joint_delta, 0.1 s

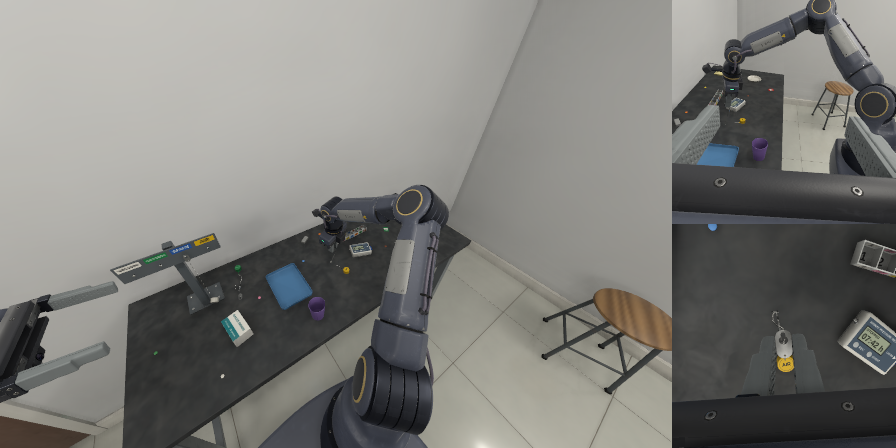R joints 47 43 35 83 124 -54 -6, 526 -450 118, 15 -9 -98, 22 -97 13, 14. L joints 13 12 4 100 57 93 68, 393 109 452, -12 -98 -15, -99 11 5, 110. Torso joints 537. Base. Camera 38 -56 780, 58 -49 -65, -64 -77 0

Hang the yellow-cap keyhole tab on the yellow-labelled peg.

R555364502643480608585486 L500500500500500499500500
